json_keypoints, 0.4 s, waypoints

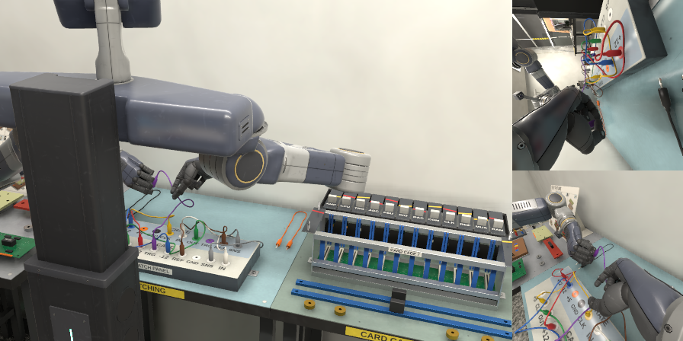R 390 72 146, -41 50 -77, 83 55 -9, 12, tips 15 28 125, 15 66 125, 6 43 74, -10 40 66, -21 39 60. L 470 181 99, 49 -62 -61, 79 62 0, 0, tips 18 -37 106, 19 -51 108, 6 -44 67, -10 -42 60, -21 -41 54. Base. Camera -829 -551 787, 88 28 -39, 31 -95 1
{"right": {"points": [439.2, 12.2, 238.0, 377.1, 63.4, 147.6, 403.6, 80.8, 144.8], "thumb": [15.0, 27.6, 124.5], "index": [15.3, 65.6, 125.5], "middle": [5.9, 43.3, 74.3], "ring": [-9.9, 40.2, 66.3], "little": [-21.3, 39.3, 59.8]}, "left": {"points": [412.0, 255.8, 172.8, 478.3, 187.4, 99.0, 462.5, 175.0, 99.0], "thumb": [18.1, -37.4, 106.3], "index": [19.2, -51.4, 107.9], "middle": [6.2, -43.5, 67.0], "ring": [-9.8, -41.7, 59.5], "little": [-21.3, -40.8, 54.0]}, "base": [0.0, 0.0, 0.000]}

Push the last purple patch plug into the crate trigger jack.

{"right": {"points": [543.5, 53.1, 207.3, 478.3, 123.0, 133.1, 506.1, 136.7, 128.2], "thumb": [15.0, 27.2, 124.6], "index": [14.7, 65.5, 125.7], "middle": [5.8, 43.3, 74.3], "ring": [-10.0, 40.2, 65.6], "little": [-21.0, 39.3, 59.7]}, "left": {"points": [411.5, 255.7, 172.9, 477.8, 187.3, 99.3, 462.1, 175.0, 99.3], "thumb": [18.4, -39.4, 105.5], "index": [19.7, -48.9, 106.1], "middle": [6.1, -43.6, 67.2], "ring": [-10.0, -41.9, 58.7], "little": [-20.9, -40.9, 54.2]}, "base": [-0.1, 0.0, 0.000]}
